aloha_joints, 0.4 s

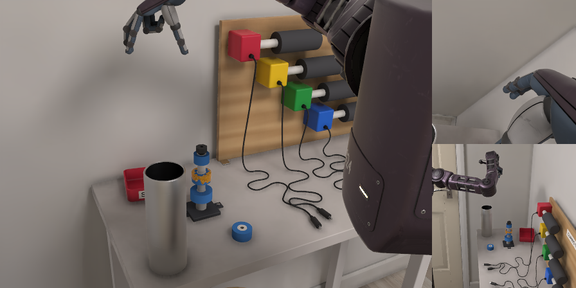R joints -52 84 78 119 85 -81 24, 392 -383 451, 0 0 -100, 100 0 0, 81, tips 13 -11 103, 20 89 104, 5 90 105, -9 34 56, -18 33 50. Torso joints 896. Base. Camera 255 379 642, 3 -89 -45, -100 -4 2
[-0.903, 1.471, 1.361, 2.084, 1.475, -1.408, 0.422, 1.00, 0.013, -0.011, 0.103, 0.020, 0.089, 0.104, 0.005, 0.090, 0.105, -0.009, 0.034, 0.056, -0.018, 0.033, 0.050, 0.896, 0.000, 0.000, 0.000]

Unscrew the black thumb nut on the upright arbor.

[-0.916, 1.490, 1.340, 2.082, 1.462, -1.384, 0.451, 1.00, 0.013, -0.010, 0.103, 0.020, 0.089, 0.104, 0.005, 0.090, 0.105, -0.009, 0.034, 0.056, -0.017, 0.032, 0.050, 0.896, 0.000, 0.000, 0.000]
